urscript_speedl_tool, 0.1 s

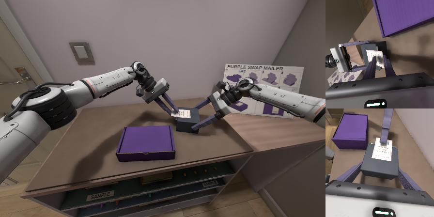R 161 375 428, -69 72 8, 12 0 99, 121. L 56 338 440, 64 77 -9, -76 64 10, 26. Base. Camera 436, 0 59 81, 100 0 0

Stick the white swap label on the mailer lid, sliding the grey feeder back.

speedl(in_tool([0.000, 0.000, 0.000, 0.00, 0.00, 0.00]), a=5) # right
rq_move(36) # right
speedl(in_tool([0.001, -0.034, -0.027, 0.00, 0.00, 0.00]), a=5) # left
rq_move(204) # left
set_base([0.000, 0.000, 0.00])
